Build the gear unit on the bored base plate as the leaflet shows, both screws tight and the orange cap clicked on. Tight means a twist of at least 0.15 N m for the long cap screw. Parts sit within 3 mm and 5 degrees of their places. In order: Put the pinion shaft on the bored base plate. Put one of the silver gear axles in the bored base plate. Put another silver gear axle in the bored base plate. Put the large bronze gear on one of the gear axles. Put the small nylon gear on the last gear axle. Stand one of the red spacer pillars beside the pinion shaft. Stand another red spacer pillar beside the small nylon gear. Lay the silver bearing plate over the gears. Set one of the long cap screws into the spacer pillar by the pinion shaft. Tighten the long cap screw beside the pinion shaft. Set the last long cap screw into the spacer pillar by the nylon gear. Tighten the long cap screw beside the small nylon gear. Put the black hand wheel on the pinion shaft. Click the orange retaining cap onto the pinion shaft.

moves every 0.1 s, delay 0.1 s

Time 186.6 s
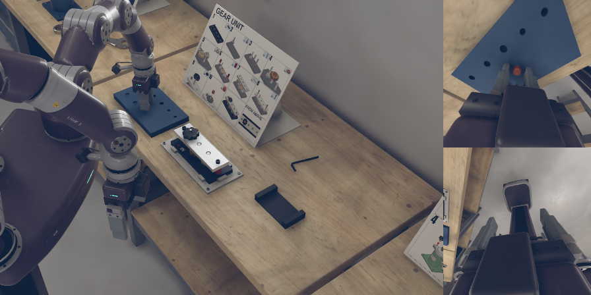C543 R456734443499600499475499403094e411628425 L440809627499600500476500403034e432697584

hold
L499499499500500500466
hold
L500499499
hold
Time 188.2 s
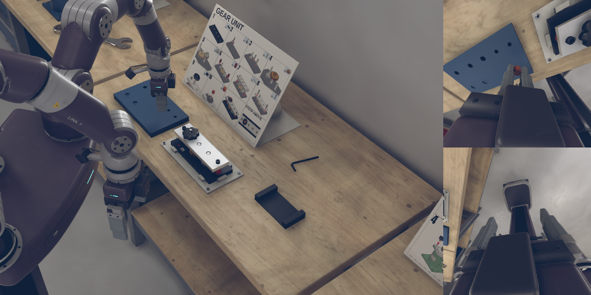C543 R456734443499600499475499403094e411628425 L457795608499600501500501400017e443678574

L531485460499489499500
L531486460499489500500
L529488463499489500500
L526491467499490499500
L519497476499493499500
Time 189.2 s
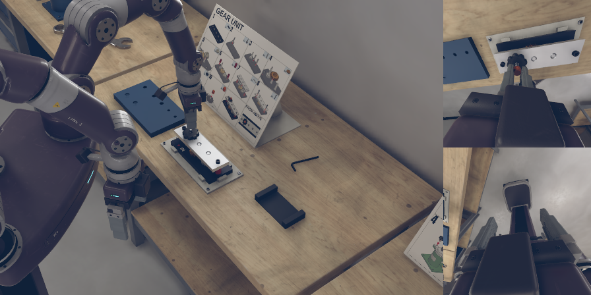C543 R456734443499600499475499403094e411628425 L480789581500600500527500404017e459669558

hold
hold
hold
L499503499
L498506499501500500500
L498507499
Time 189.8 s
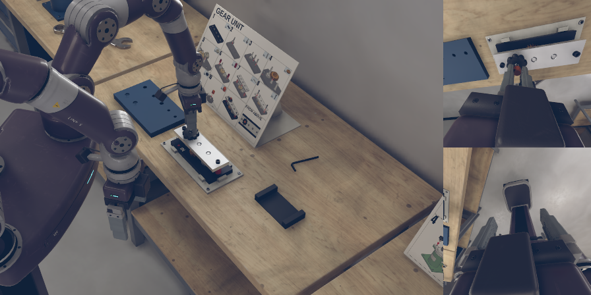C543 R456734443499600499475499403094e411628425 L479790581500600500527500404017e460669558

L499507499
L499507499
L499508499
L499507499
L499507499
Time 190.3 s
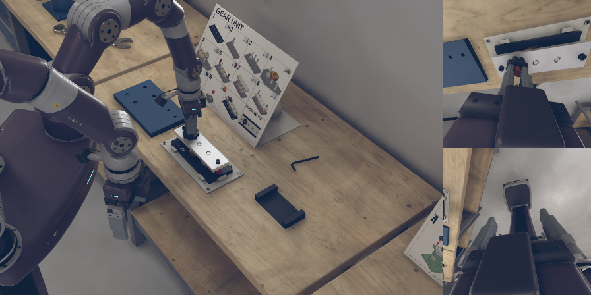C543 R456734443499600499475499403094e411627425 L479794581500600500527500404017e461673559

L499507499
hold
hold
L499507499500500500510
hold
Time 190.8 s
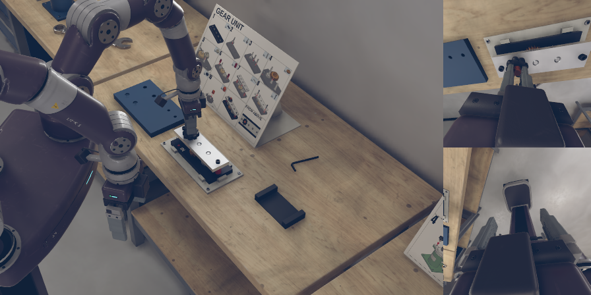C543 R456734443499600500475499403094e411628425 L479794581500600501527501404017e461673559

hold
hold
L499499499
L499493499
L499485499
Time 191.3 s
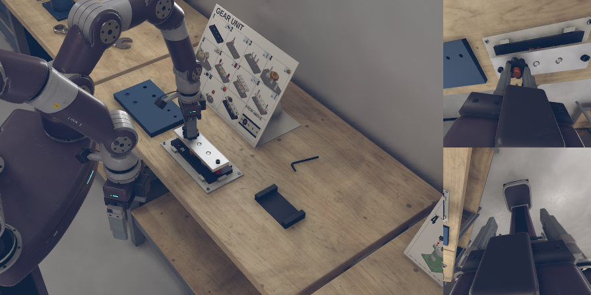C543 R456734443499600499475499403094e411628425 L479796581500600500527500404027e461674559

L497474497
L493466493500500500540
L485465484500500500540
L477469476499500500540
L474473473499500500527
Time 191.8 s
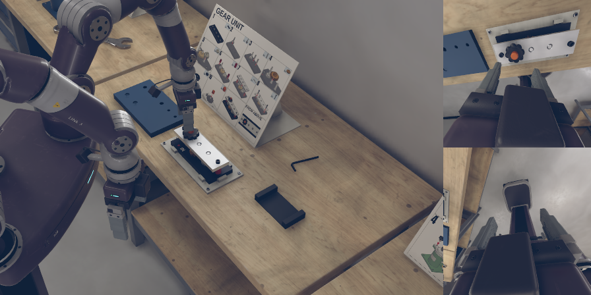C543 R456734443499600499475499403094e411628425 L475781576500600501527501404080e457662555

L475476474
L481482480
L487488486
L492493491
L496496495
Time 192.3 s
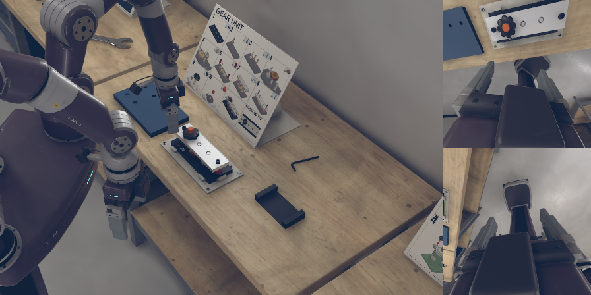C543 R456734443499600499475499403094e411628425 L466772566501600501527500404094e449650547

L498498497
hold
hold
L499498499
hold
L499499499
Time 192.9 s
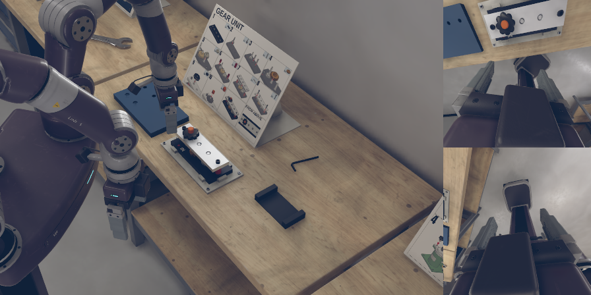C543 R456734443499600499475499403094e411628425 L465771565500600500527500404094e448649546

hold
hold
hold
hold
hold
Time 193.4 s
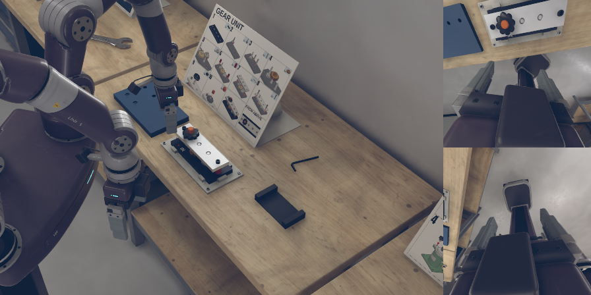C543 R456734443499600499475499403094e411628425 L465771565500600500527500404094e448649546

hold
hold
hold
hold
hold
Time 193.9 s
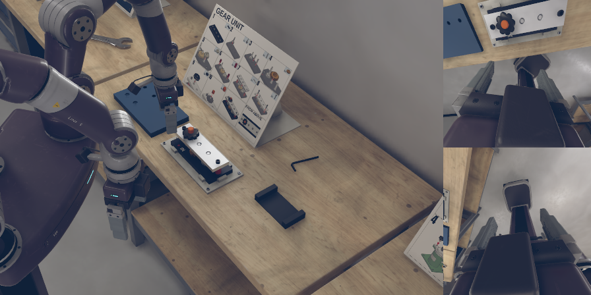C543 R456734443499600499475499403094e411628425 L465771565500600500527500404094e448649546

done
